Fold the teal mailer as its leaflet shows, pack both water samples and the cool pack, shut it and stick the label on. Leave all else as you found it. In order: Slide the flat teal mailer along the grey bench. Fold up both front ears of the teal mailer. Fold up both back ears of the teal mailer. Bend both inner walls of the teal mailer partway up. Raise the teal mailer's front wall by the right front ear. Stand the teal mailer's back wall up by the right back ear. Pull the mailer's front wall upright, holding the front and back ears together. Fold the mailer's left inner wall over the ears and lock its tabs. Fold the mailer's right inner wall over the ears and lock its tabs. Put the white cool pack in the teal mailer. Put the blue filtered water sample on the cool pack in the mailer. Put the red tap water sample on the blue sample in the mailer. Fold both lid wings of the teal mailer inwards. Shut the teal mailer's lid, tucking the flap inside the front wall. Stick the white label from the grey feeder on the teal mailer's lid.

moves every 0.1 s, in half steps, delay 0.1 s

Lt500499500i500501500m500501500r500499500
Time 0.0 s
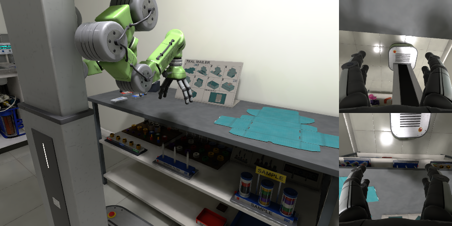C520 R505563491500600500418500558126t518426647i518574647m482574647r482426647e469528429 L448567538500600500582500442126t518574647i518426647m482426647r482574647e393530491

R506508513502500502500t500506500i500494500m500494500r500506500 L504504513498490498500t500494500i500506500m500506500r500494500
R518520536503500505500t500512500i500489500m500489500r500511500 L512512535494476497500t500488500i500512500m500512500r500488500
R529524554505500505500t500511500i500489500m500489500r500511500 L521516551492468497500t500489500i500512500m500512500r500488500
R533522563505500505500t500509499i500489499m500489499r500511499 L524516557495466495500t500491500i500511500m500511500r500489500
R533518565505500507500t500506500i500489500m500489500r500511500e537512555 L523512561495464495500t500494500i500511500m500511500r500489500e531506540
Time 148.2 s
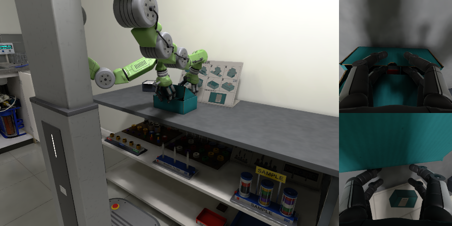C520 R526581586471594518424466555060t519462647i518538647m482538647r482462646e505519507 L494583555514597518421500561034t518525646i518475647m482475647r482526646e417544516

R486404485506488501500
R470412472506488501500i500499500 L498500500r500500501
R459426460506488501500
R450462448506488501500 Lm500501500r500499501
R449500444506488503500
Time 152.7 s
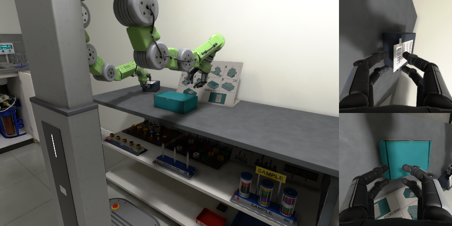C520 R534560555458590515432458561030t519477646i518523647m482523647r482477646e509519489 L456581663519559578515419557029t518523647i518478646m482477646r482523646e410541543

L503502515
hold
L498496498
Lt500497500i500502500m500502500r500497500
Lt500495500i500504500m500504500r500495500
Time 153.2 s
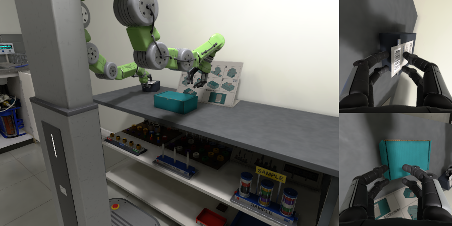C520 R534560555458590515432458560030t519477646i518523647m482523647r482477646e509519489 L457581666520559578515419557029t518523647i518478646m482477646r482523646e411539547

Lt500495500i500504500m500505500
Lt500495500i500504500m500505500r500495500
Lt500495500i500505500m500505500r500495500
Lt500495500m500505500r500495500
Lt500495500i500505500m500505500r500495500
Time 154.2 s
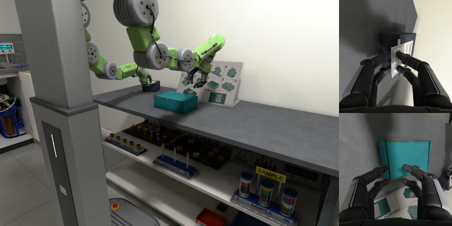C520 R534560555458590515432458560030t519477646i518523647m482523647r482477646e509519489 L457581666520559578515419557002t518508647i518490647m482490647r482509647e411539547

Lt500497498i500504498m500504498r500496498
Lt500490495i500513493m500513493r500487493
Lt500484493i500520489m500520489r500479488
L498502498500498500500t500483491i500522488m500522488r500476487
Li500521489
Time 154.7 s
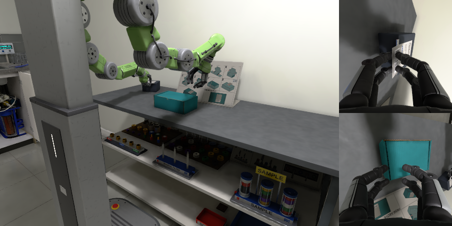C520 R534560555458590515432458560030t519477646i518523647m482523647r482477646e509519489 L457581666519558579514419557000t518506646i518493645m482494645r482507646e411539547

Li500520489m500520489r500478488
hold
hold
R502498500500504500500 L497484491
R506498501500506500500 L496460487498500500500
L493432480
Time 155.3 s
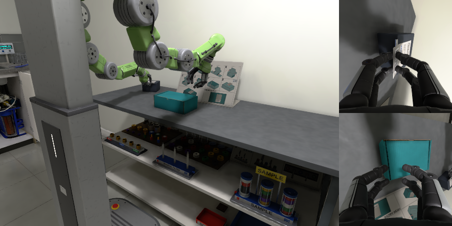C520 R534560556458590515433458561030t519477646i518523647m482523647r482477646e510520489 L457579666519558579514419556000t518505645i518494645m482495645r482506645e412539547

L496408477
L502406466
L513416452
L528446434
L539472420500502500500
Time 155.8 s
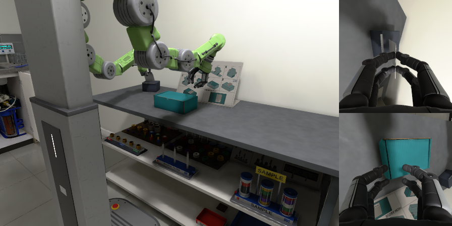C520 R535560556458590516434458562030t519477646i518523647m482523647r482477646e510520489 L457558658519559579514419557000t518505645i518494645m482495645r482506645e410538541

L544490413500506500500
L547498409498510502500
L547500409498514502500
L547502411498514502500
L547504409498514502500
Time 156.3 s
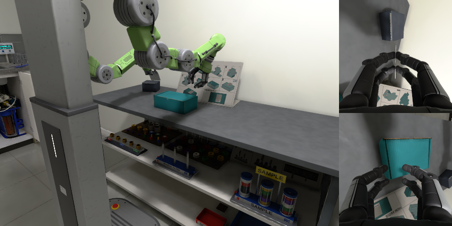C520 R535560556458590516434458562030t519477646i518523647m482523647r482477646e510520490 L469555635524559577518420556000t518505645i518494645m482495645r482506645e409541528

L549502409498514500500
L549502411498514500500
L547502411498514502500
L547500409498514502500
L547500411498512500500i500518490m500518490r500478487
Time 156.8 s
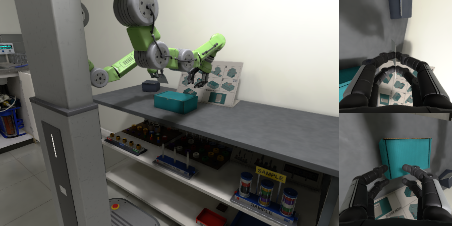C520 R535560556458590516434458562030t519477646i518523647m482523647r482477646e510520490 L484556608533561572527421555000t518505645i518494645m482495645r482506645e406544516

L547502411498512500500
L547502411498514502500
L547502411496514501500
L547502411496514499500
L545502411498514500500
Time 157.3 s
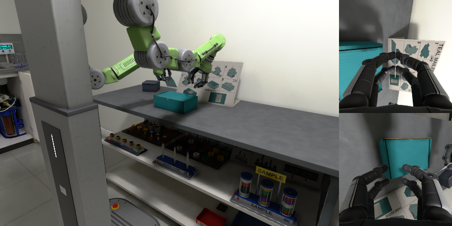C520 R535560556458590516434458562030t519477646i518523647m482523647r482477646e510520490 L496556586540563567533422553000t518505645i518494645m482495645r482506645e405544512

L544502415498514500500
L541502422498514502500
L532500437498512502500
L517500464498508500500
L504498489
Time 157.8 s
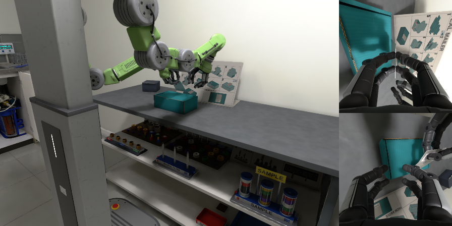C520 R535560556458590516434458562030t519477646i518523647m482523647r482477646e510520490 L507557564547564560540423550000t518505645i518494645m482495645r482506645e407544509

hold
hold
hold
hold
L495532493500496500500
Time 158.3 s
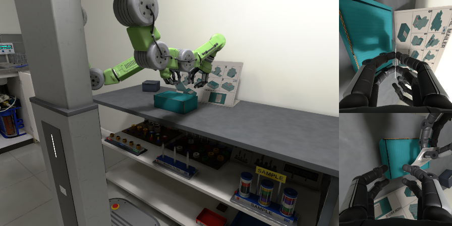C520 R535560556458590516434458562030t519477646i518523647m482523647r482477646e510520490 L508557562549564559541423550000t518505645i518494645m482495645r482506645e407544509

L492562488500494500500
L490562486500496500500
L490546488
L491536492
L493526493
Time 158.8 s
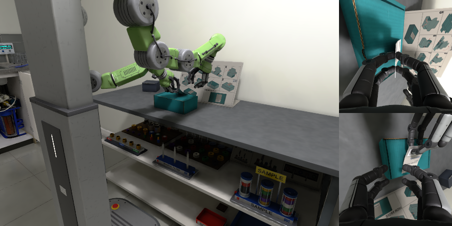C520 R535560556458590516434458562030t519477646i518523647m482523647r482477646e510520490 L507569560547564561539423551000t518505645i518494645m482495645r482506645e403547508

L495514495
hold
hold
Lt500484492i500518491m500517491
R493500503
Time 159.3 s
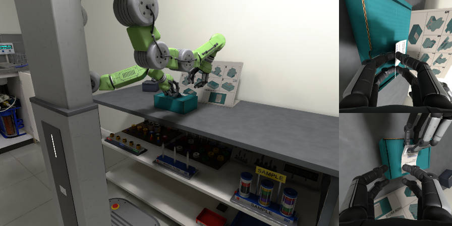C520 R535560556458590516434458562030t519477646i518523647m482523647r482477646e510520490 L506573559547564561539423551000t518505645i518494645m482495645r482506645e402547508

R469506525504500501500
R444514551506500501500
R432522563508500501500
R430528562510500500500
R441544546510500500500
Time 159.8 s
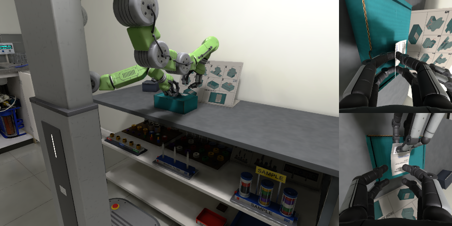C520 R525563565458589519434456561030t519477646i518523647m482523647r482477646e506524493 L506573559547564561539423551000t518505646i518494645m482495645r482506645e402547508

R456554529510498502500
R474552511510498502500
R488542500508500501500
R494524497e496522489
R495516495502500500500t500497502e498518498 Le502496500
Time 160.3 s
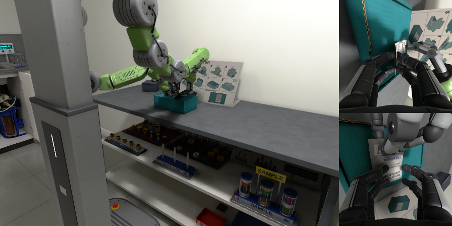C520 R515575573457587525434451556027t519480645i518523647m482523647r482479646e501532493 L506573559547564561540424551000t518505646i518494645m482494645r482505645e402547508

Rt500495503r500496502e497514495
Rt500493503r500494502
Rt500492503r500494503
Rt500491503r500493503 Lt500488494i500514494m500514494r500483491
R494514497t500490504r500492503 Lt500496498i500505498m500505498r500494497
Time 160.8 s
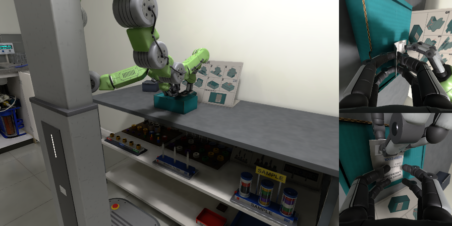C520 R515575573457587526434450556025t519482645i518523647m482523647r482481645e501534493 L506573559546564561540424551000t518505646i518494645m482495645r482505645e402547508

Rt500489504 Lt500501500i500499500m500499500r500501500
Rt499489504r500491503 Lt500501500i500499500r500501500
Rt499488503 Lt500502500i500499500m500499500r500502500
Rr500490503 Lt500503500i500499499m500499499r500502499
Rt499488502 Lt500507500i500496499m500495500r500506500
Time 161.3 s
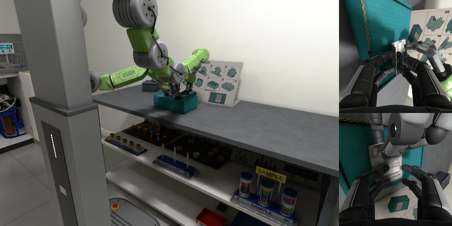C520 R515575573457586526434450556027t519480647i518523647m482523647r482480646e501534493 L506573559547564561539423551000t518506646i518490647m482492646r482508646e402547508

Rr500489503 Lt500512500i500490499m500487500r500511500
Li500489499m500489501r500510501
Rt500489502r500489503 L498500500i500491499m500492501
Rr500488503 Li500494499
Lr500502500
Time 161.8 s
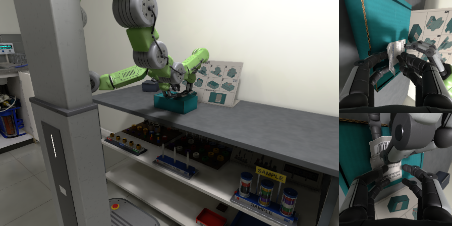C520 R515575573457586527434450556030t518478647i518523647m482523647r482479646e501534493 L506573559547564561539423551026t518519646i518477646m482480646r482518646e402547508

Rr500488503
Rr500487503 L493500493i500500499
Rt500489501 L488498486i500501500
L483498481t500501501i500502500
L482498478i500503500
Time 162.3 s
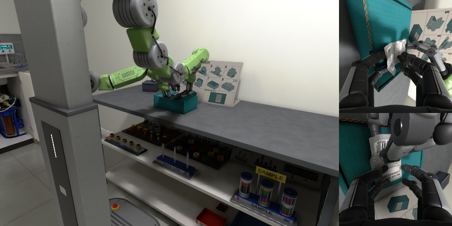C520 R515575573457586526434450556030t518477646i518523647m482523647r482479646e501534493 L505573558547564561539423550029t518519646i518475647m482479647r482520646e401547508

Rt500490502r500485504 L482496478i500503499
Rt500499501i500496499m500496499r500498501 L482498478i500503499
Rt500505499i500491497m500491497r500506498 L486500479i500503500m500501500
Rt500509498i500486496m500486496r500512497 L483500481
Rt500506499i500491497m500491497r500507498 L476492487
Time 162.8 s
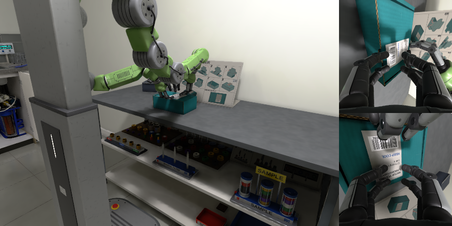C520 R515576573457587526434450556022t519480645i518518645m482517645r482484644e501534493 L500573552547564561539423551025t518520647i518479646m482479647r482520646e395547506

Rt500501501i500499500m500499500r500500501 L464482499
Rt500497502i500505502m500505502r500494502 L448472517
R496500497t500495502i500507502m500507502r500492502 L435464531
R496488497t500495502m500506502r500492503 L429458544
R497474495498500498500i500504501r500493502 L427456554t500502499i500497500m500498500r500503500
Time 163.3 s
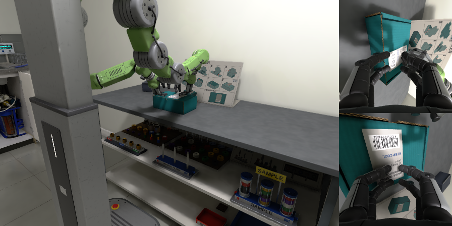C520 R515577573457586526434450556016t518484644i518515645m482515645r482488644e501534493 L490567555547564560539423551024t518520647i518480647m482480647r482520646e386546505

R491466482494500487500t500497501i500504501m500504501r500495502 L428454558t500508499i500492500m500492500r500508500
R483466469488500477500t500496501i500505501m500505501r500495501 L428456558t500513500i500487500m500487500r500513500
R473474458485498473500t500495501i500506501m500506501r500494501 L434458551t500517500i500483500m500483500r500517500
R467488457483498470500 L444466541t500518500i500482500m500482500r500518500
R472510464483500470500t500498500 L467480524t500518500i500481500m500481500r500519500
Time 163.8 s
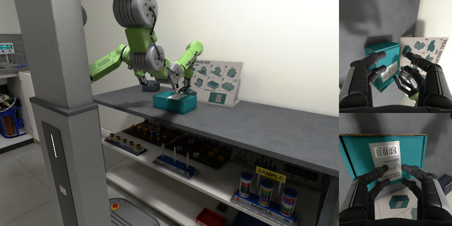C520 R512570567469593519427464559029t518477647i518522646m482522646r482478646e495535491 L471556570547564560539424551048t518533647i518468647m482468647r482532646e377543498

R480528476483500472500 L490494508t500514500i500484500m500484500r500516500
R488536488483498472500
R494534497485498473500 L502500498t500504500
R496528499489500480500
R500514502494500489500
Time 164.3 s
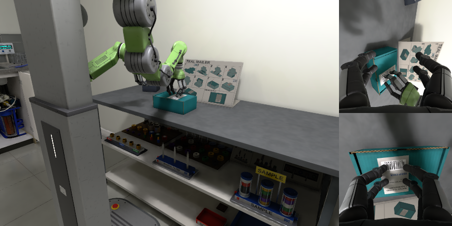C520 R508577562497600503421496561034t518475647i518525647m482525647r482475647e485537490 L467553574547564561539423551089t518553647i518447647m482447647r482553647e378542497

R508480510
R522456524
R536470545
R543506555
R528530536
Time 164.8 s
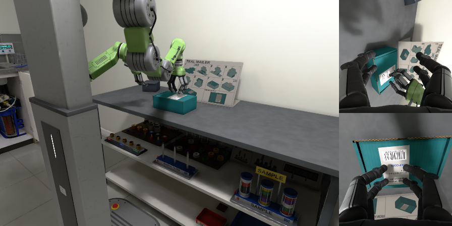C520 R512573567501600501421500561034t518475647i518525647m482525647r482475647e488531497 L466553573547564561539423551090t518553647i518447647m482447647r482553647e378542497

R508532510502500498500t500497500i500503500m500503500r500497500
R501488496t500492500i500508500m500508500r500492500
R502440488t500487500i500514500m500515500r500485500
R519426475t500484500i500517500m500518500r500482500
R539438454t500484500i500517500m500517500r500483500
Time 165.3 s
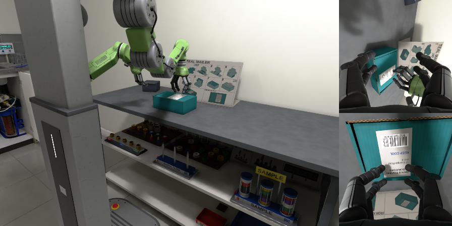C520 R516571572501600502421500561048t518468647i518531647m482531647r482468647e490528500 L466553573547564561539423551090t518553647i518447647m482447647r482553647e377542496

R554454439r500489500
R559468432
R562476428
R560478428
R552480436
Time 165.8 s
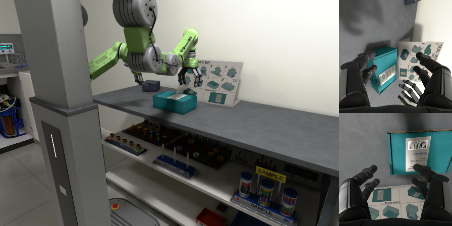C520 R530559556501600502421499561080t518452647i518548647m482548647r482452647e495525491 L467553574547564561539423551090t518553647i518447647m482447647r482553647e377542496

R544482449
R526490470
hold
R498500498
hold
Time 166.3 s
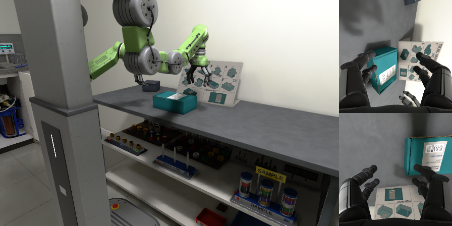C520 R540556545501600502421499561080t518452647i518548647m482548647r482452647e498522485 L467553573547564561539423551090t518553647i518447647m482447647r482553647e377542496

R498498498
hold
hold
hold
hold
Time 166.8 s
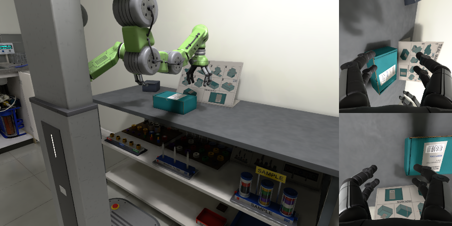C520 R540556545501600502421500561080t518452647i518548647m482548647r482452647e498522485 L467553573547564561539423551090t518553647i518447647m482447647r482553647e377542496

hold
hold
hold
hold
hold
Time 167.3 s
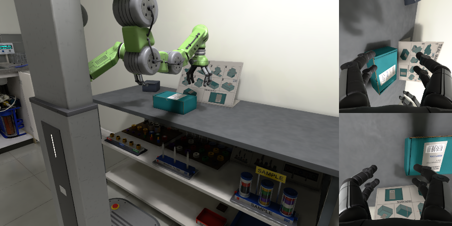C520 R540556545501600501421500561080t518452647i518548647m482548647r482452647e498522485 L467553574547564561539423551090t518553647i518447647m482447647r482553647e377542497

done
